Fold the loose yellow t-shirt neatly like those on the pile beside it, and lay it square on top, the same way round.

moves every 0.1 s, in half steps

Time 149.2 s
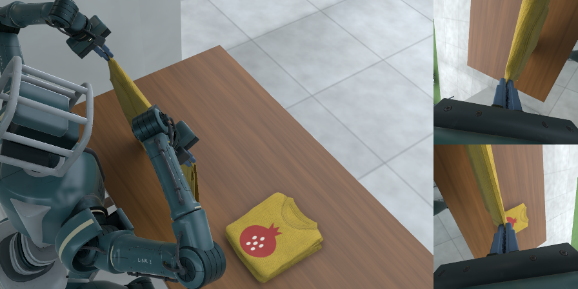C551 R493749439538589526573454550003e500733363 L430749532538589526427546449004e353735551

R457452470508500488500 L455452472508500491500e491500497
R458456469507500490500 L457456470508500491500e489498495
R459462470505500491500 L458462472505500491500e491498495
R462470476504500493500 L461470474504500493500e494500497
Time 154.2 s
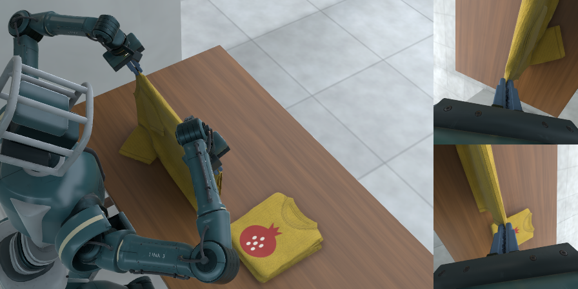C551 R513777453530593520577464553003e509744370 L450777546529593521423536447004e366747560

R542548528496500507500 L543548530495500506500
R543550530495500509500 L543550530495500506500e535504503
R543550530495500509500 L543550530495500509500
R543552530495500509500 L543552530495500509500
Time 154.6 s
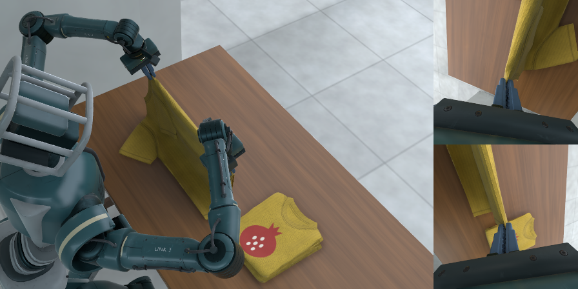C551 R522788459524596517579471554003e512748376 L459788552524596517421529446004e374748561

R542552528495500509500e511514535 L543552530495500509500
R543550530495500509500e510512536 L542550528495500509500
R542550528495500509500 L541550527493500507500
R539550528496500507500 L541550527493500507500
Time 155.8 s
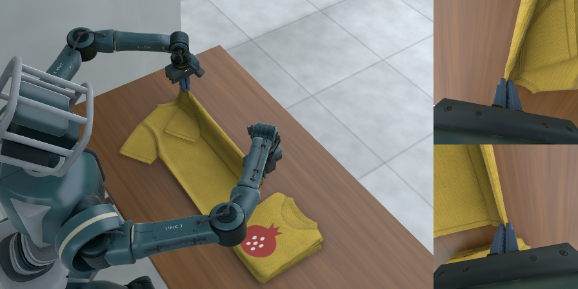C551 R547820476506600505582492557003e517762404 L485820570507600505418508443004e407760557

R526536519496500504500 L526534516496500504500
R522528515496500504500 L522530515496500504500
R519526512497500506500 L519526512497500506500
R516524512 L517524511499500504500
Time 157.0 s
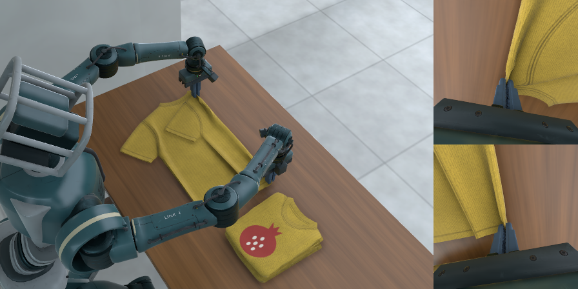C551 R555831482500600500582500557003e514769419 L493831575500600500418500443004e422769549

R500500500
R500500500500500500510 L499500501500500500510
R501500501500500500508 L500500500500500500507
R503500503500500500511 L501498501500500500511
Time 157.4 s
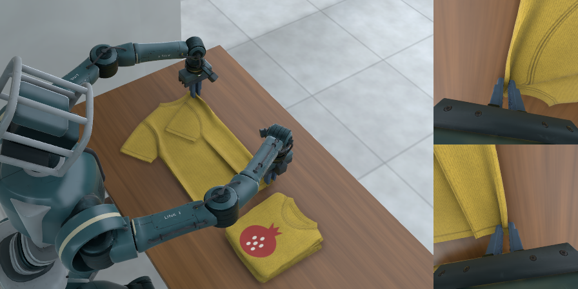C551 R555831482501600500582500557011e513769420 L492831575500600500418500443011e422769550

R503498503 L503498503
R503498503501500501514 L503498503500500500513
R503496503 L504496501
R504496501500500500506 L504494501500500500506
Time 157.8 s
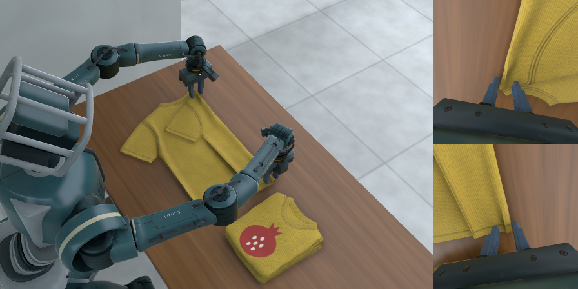C551 R556830482500600501582500557028e513770421 L493830576500600500418500443028e423769549

R503492500 L504492501
R501490501500500500504 L503492503500500500504
R500480500500502500500 L500480500
R497466500500506500500 L499466499500502500500
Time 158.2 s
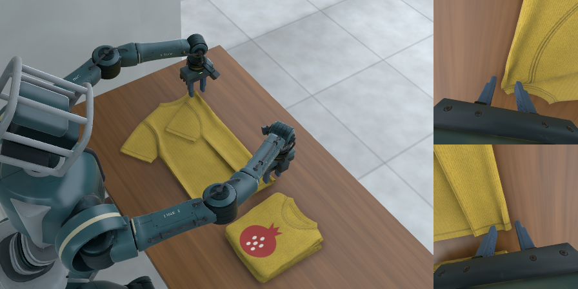C551 R556828483500600500583500556038e513768421 L494828576500600500418500443038e424768548

R494454497500510500500 L496454496500504500500
R491450495500512500500 L494450492500506500500
R490458493500516500500 L490456488500506500500
R486472492499518501503 L485468484500508500503
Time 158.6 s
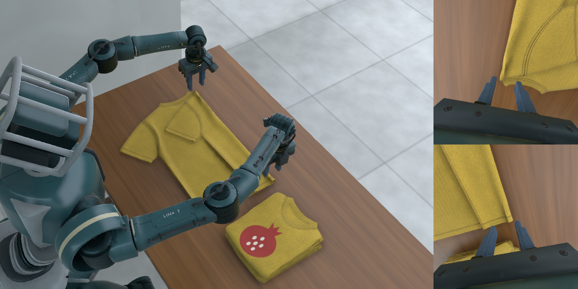C551 R555818482500600501587499549038e513764419 L492818574500600500416500446038e422763549

R480482489499520501500e505480477 L481476479500512500500e471474517
R475484485500522500500 L476480472500516500500
R470484483500526500500 L470480464500518500500
R467486483500528500500 L465482459500518500500
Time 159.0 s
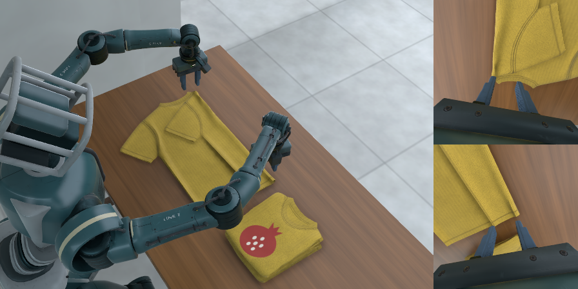C551 R549815479500600500594500533041e515760412 L487813568500600500410500456041e414758553

R464488480500530500500 L460484455500520500500
R461488477499530501500 L457484452500522500500
R460490476499532501500 L454486449500524503500
R460492476500532500500 L454488449499524501500
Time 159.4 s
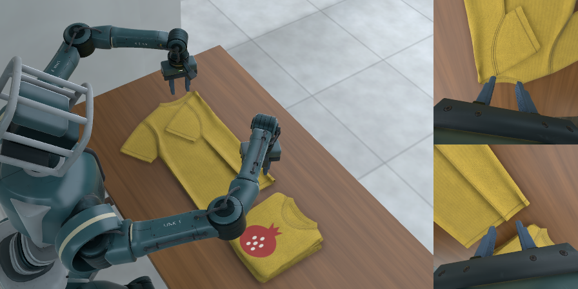C551 R541812474500600500599500511041e516758403 L478810558500600501404500471041e403755558

R460494476500532500500e502486463 L454492446499524501500
R458494477499532501500e499484466 L457492446500524500500
R458496477499532501500 L459494448500524500500
R461498477500532500500 L459498450499522501500
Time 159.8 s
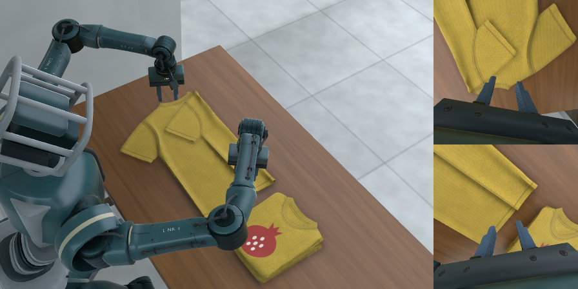C551 R533811470500600500599500490041e516755396 L470808548501600500401501486041e395754560

R464500477500530500500 L460500455499520501500
R465502479499528501500 L465500456500518500500
R464502480499528501500 L466502457500518500500
R464504480500528500500 L465506456499518501500e486494500
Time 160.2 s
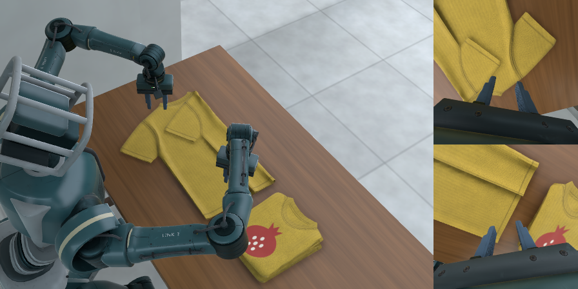C551 R524811465500600500594500466041e516754390 L461808537501600500400501503041e390754561

R465504479500528500500 L465508456499518501500
R465506479500528500500 L467508456500518500500
R465508481500528500500 L467510456500518500500
R465510481501528501500e497494480 L467512456499516501500
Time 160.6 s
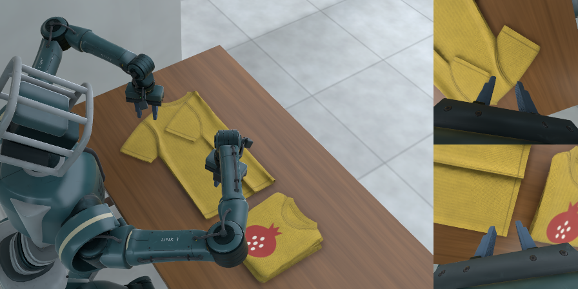C551 R517812460501600500585499447041e516754385 L454810527501600500401501517041e387753562

R464512480500528503500 L467514456500516503500
R462512479499528501500 L466516454500518500500
R465514479500528500500 L467520456500518500500
R465514479500528500500 L467520456500516500500
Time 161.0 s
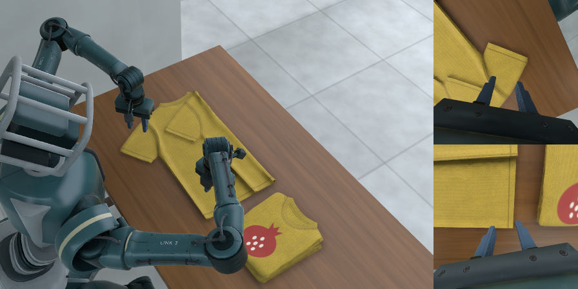C551 R510814456500600500573500432041e515754381 L447813518500600500404500528041e387754562

R464516480500526500500 L469522454500516500500
R464518480500526500500 L469524454499516501500e510500498
R474514484500520500500 L476518467499512501500
R488506492 L488508486
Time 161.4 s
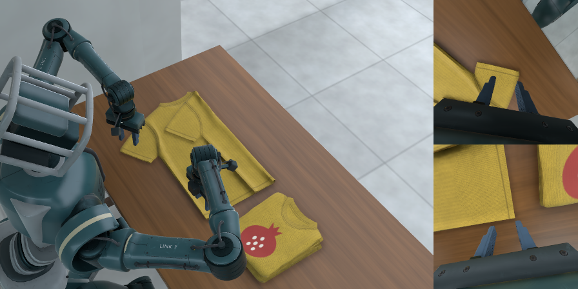C551 R502818452500600500559500419041e515755378 L441818509500600500408500539041e388754562

L497502497
hold
R500500500500500500506 L500500500500500500503
R507500512 L519500518500506500500
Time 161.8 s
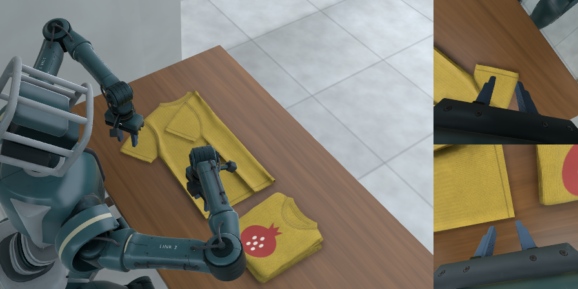C551 R501818452500600500557500418045e515755378 L440818508500600500408500540044e388755562

R522500532500500500509e504494531 L547500544500514500503
R530502544e506494541 L564500560500520500500
R530502544500500500506e504496542 L569500561500522500503
R528502543 L564502557500520500500
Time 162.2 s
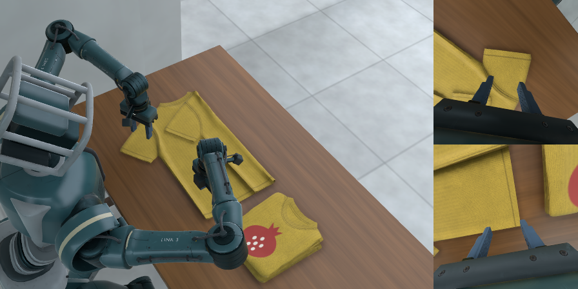C551 R507818459500600500557500418060e516754385 L452818519500600499414500551050e391756562

R527502542500500500506 L561502557500518500503
R527504539 L558502555501518499500
R525506537501500501505 L557502550501518499503
R524506536 L554504548501518499500e529500492
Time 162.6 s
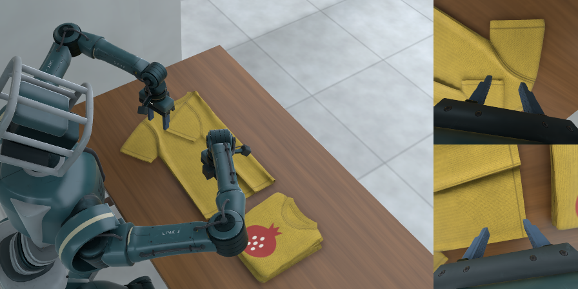C551 R513819468500600500557500418071e516755393 L464819531500600499422500562056e396758561

R524506533500500500505 L550506546501516499500
R521506530 L547504544501514499500
R521506528501500499505 L545504540500514500503
R519508526 L542506537500512500500
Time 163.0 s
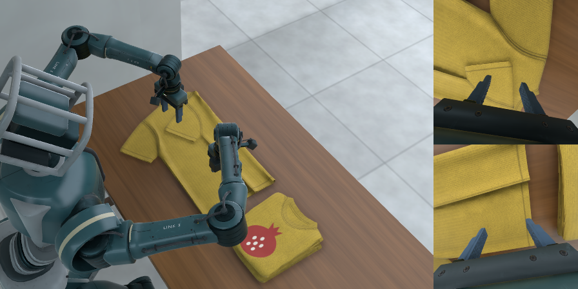C551 R517821475500600500557500418081e516756400 L475820540500600499430500571059e403759559

R518510525500500500505 L538508536501512499500
R518510522500500500500 L535508533501512499500
R516508521501500499504 L532508527500510500500
R515510516 L529508524500508500500
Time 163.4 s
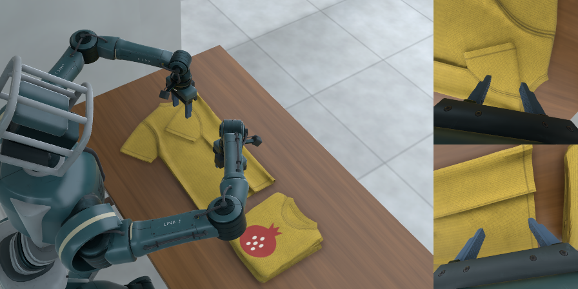C551 R521823479500600500557500418090e516758405 L482822547500600500436500577059e408761557

R513510515500500500504 L525508523501508499500
R513512512 L522512520501508499500
R510516512500500500503 L522516518500506500500
R510520510e498502511 L520522516500504500500
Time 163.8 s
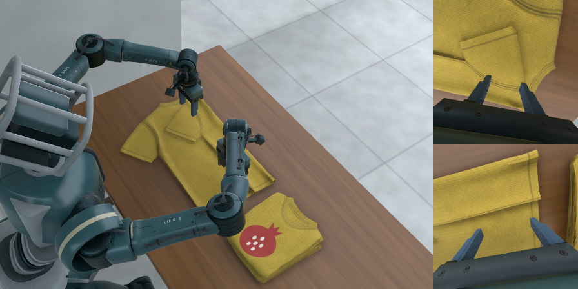C551 R524826482500600500557500418097e516760408 L487824552500600500440500580059e413763555

R509524508500500500503e498504511 L517526514500504500500
R509526508 L513532512500504500500
R506530505 L512534511501504499500
R506522503 L507526507
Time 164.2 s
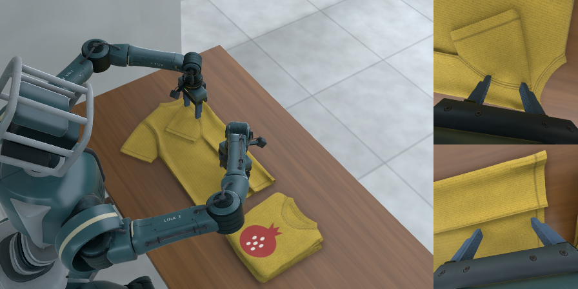C551 R526831484500600500557500418100e515762411 L491831555500600500443500582059e416767553

L503512503500502500500
hold
hold
R504500504 L500502500
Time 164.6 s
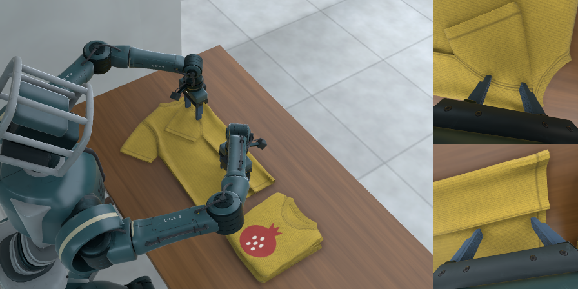C551 R526832484500600500557500418100e515763411 L491832555500600500443500582059e417768553

R509502505
R510502507 L501502501
R510500507 L503502503
R509500508 L507500504
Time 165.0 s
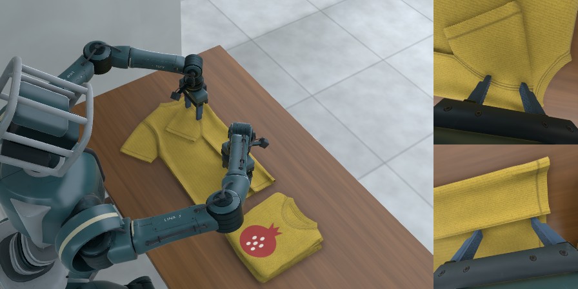C551 R528833485500600500557500418100e515764413 L491833555500600500443500582059e417768553

R510500507 L510500507
R510500507 L512500508
R509500505 L513502509
R504500504 L510500507
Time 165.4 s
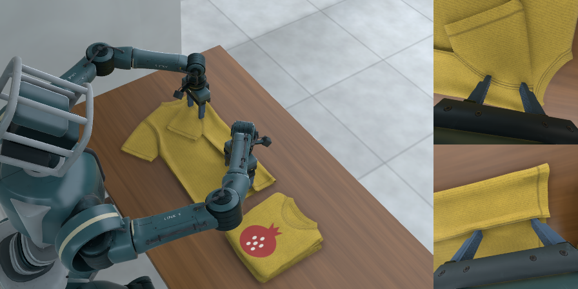C551 R530833487500600500557500418100e515764414 L494833557500600500443500582059e420769551

hold
L500500500
hold
hold
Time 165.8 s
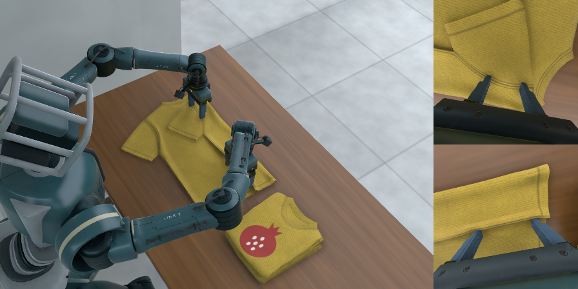C551 R530833487500600500557500418100e515764415 L494833557500600500443500582059e420769551

R503500503 L501500501
R507500504 L503498503
R509500505 L503498503
R509500505 L506500503
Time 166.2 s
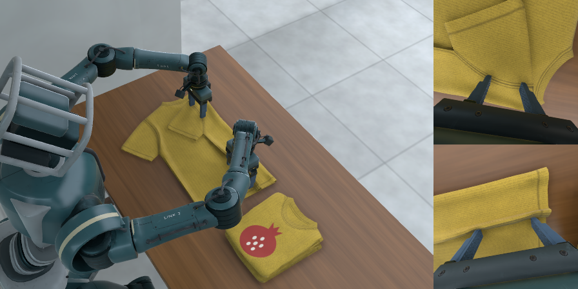C551 R532833488500600500557500418100e514765416 L495832558500600500443500582059e421769551

R507500507 L509500505
R509500505 L510502507
R510500507 L512500508
R509500505 L512500508
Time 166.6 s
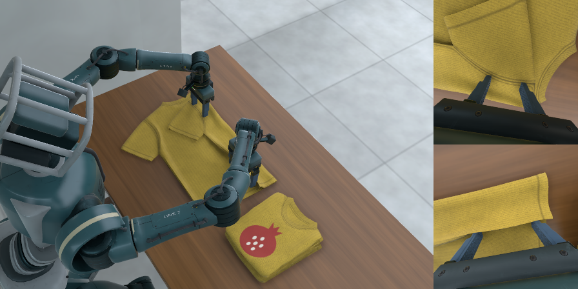C551 R533833489500600500557500418100e514765418 L497833559500600500443500582059e423769549

R504500504 L509500505
hold
hold
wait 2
L501502501
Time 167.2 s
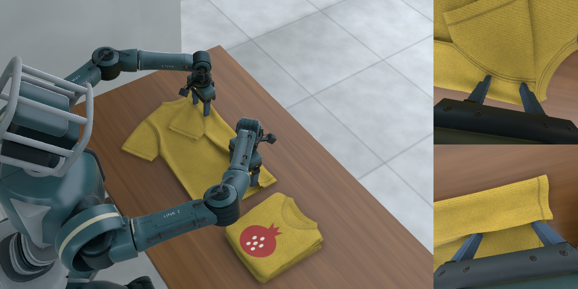C551 R534833490500600500557500418100e514766418 L498833560500600500443500582059e424770548

L504502504
L506500503
L507500504
L509500505
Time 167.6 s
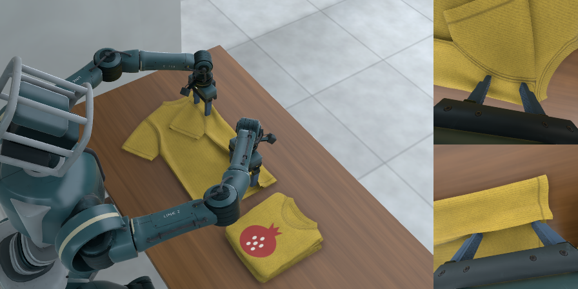C551 R534833490500600500557500418100e514765418 L499833560500600500443500582059e426770547

L512502508
L512500508
L507500504
hold
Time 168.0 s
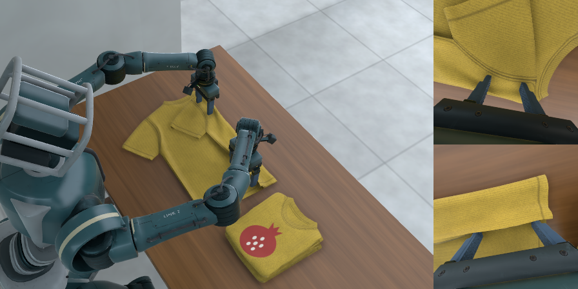C551 R534833490500600500557500418100e514765418 L501833562500600500443500582059e428771545

hold
R497498497 L501496501
R491496495 L501490501
R488494492 L500484500
R487490491500500500494 L497480497
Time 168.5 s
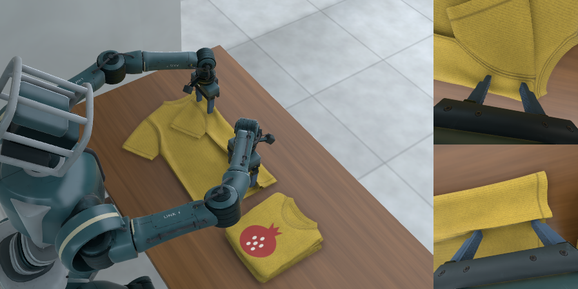C551 R532832488500600500557500418100e514765417 L501831562500600500443500582059e428770545

R484478488 L494472495500498500500
R484466485500500500490 L491464492500496500497
R484462482500500500491e502472477 L484464488500496500500
R482466481500500500492 L480470484500494500497
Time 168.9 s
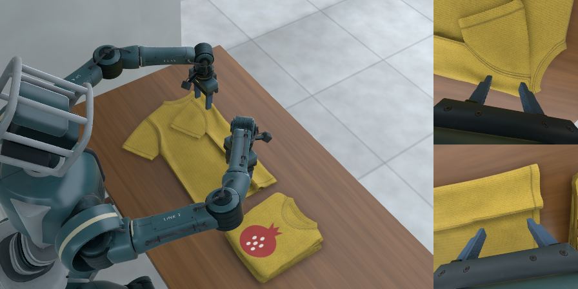C551 R529826485500600500557500418085e515761412 L499824560500600500442500581056e425766547

R481478479 L474482478500492500500
R479492475499500501492 L466492471500492500497e463482525
R478498471 L458496466500490500500
R475498468500500500493 L451498459500486500497
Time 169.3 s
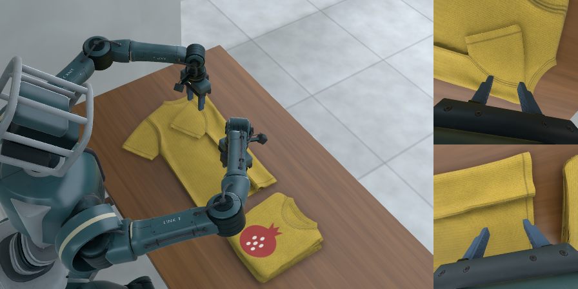C551 R525823480500600500557500418070e516758406 L492821554500600501436500577051e417762552

R472498466 L442498451499484501500
R472498463500500500492 L435498447499482501497
R472498460 L430498443500482500500
R472498460500500500494e500490462 L427500440500482500500
